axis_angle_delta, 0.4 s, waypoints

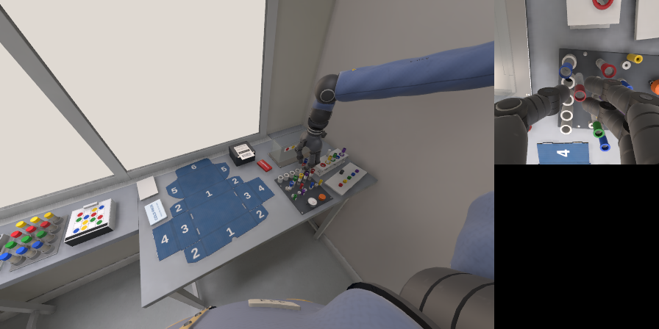R 671 -374 101, 1 0 -100, -95 -32 -1, 16, tips 0 -20 177, 15 19 178, -15 19 178. Base. Camera 137 -19 668, 70 -10 -71, -14 -99 0

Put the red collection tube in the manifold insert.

position: 0.0 0.0 0.0; gripper: 0.0; thumb: 0.0 0.9 -0.1; index: 0.0 -0.8 0.0; middle: 0.0 -0.8 0.0
base: 0.0 0.0 0.0
